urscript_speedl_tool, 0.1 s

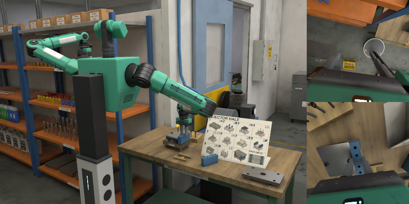R 201 647 1823, 1 100 2, 76 1 -65, 28. L -535 131 2058, 0 100 0, 82 0 -58, 110. Base. Camera 773, -1 22 98, 100 4 0

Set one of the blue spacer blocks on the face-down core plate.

speedl(in_tool([0.000, 0.000, 0.000, 0.00, 0.00, 0.00]), a=5) # right
rq_move(255) # right
speedl(in_tool([0.000, 0.000, 0.000, 0.00, 0.00, 0.00]), a=5) # left
rq_move(0) # left
set_base([0.000, 0.000, 0.00])
